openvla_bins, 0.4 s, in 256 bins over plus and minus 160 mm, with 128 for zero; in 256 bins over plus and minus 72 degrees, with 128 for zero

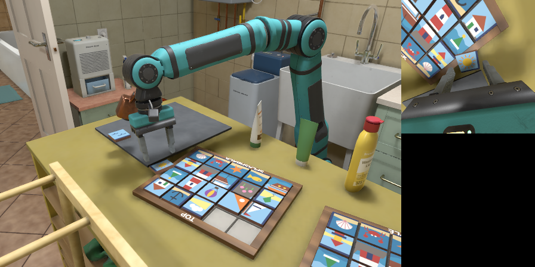R -114 52 853, 14 92 37, -87 29 -40, 65. Camera 507, 1 -88 -47

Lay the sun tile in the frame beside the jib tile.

128 135 132 126 130 125 151
